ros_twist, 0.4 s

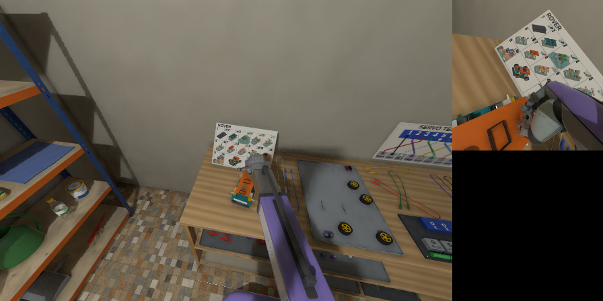R 734 160 914, 1 -11 -99, 96 28 -2, 18, tips 15 30 122, 24 61 122, 6 64 123, -8 29 64, -17 31 56. Base. Camera 40 186 1680, 75 13 -65, 17 -99 0

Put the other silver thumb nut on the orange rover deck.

twist: {linear: {x: 0.000, y: 0.000, z: -0.004}, angular: {x: 0.00, y: 0.00, z: 0.00}}
gripper: {position: 0.019}
thumb: {thumb_x: -0.001, thumb_y: -0.025, thumb_z: 0.007}
index: {index_x: 0.001, index_y: 0.010, index_z: 0.001}
middle: {middle_x: 0.000, middle_y: 0.024, middle_z: 0.008}
ring: {ring_x: -0.002, ring_y: -0.001, ring_z: 0.004}
little: {little_x: 0.000, little_y: 0.000, little_z: -0.003}
cmd_vel: {linear: {x: 0.000, y: 0.000}, angular: {z: 0.000}}
